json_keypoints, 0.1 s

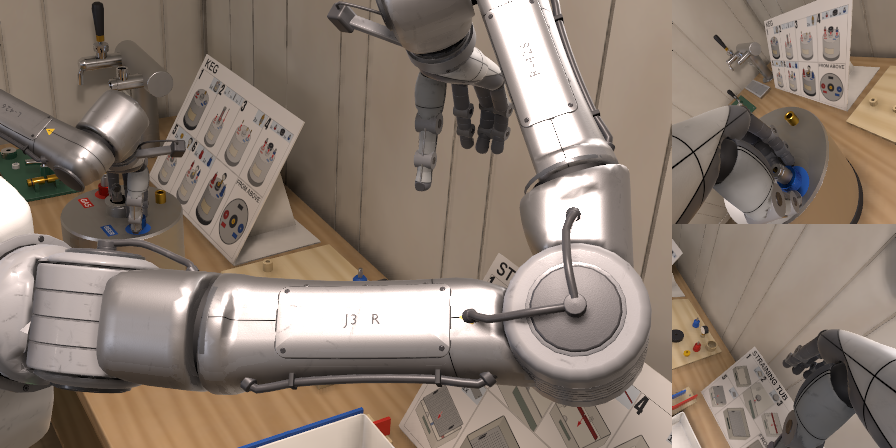R 498 -332 539, 0 0 -100, 100 0 0, 104, tips 9 -10 133, 25 112 135, 7 113 135, -11 113 131. L 604 259 226, 0 0 -100, -71 -71 0, 29, tips 15 -28 134, 25 -73 135, 7 -74 135, -11 -43 71. Base. Camera -367 -786 980, 73 50 -48, 58 -82 3
{"right": {"points": [498.7, -331.9, 658.8, 436.6, -331.9, 538.9, 560.3, -331.9, 538.7], "thumb": [8.8, -10.0, 133.1], "index": [24.9, 112.2, 134.9], "middle": [6.5, 112.7, 135.3], "ring": [-11.4, 113.1, 131.3]}, "left": {"points": [604.1, 259.8, 345.7, 587.1, 242.0, 225.7, 621.9, 276.7, 225.7], "thumb": [14.9, -28.2, 133.7], "index": [25.4, -73.4, 135.4], "middle": [6.6, -73.8, 135.1], "ring": [-10.6, -43.2, 70.9]}, "base": [0.0, 0.0, 0.000]}

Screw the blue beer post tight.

{"right": {"points": [499.5, -332.7, 658.3, 437.4, -332.5, 538.4, 561.1, -332.5, 538.2]}, "left": {"points": [604.4, 259.5, 344.9, 591.0, 245.7, 224.9, 618.3, 272.5, 224.9], "thumb": [15.9, -34.2, 134.7], "index": [25.4, -65.4, 135.4], "middle": [6.6, -65.8, 135.1], "ring": [-10.6, -43.2, 71.0]}}
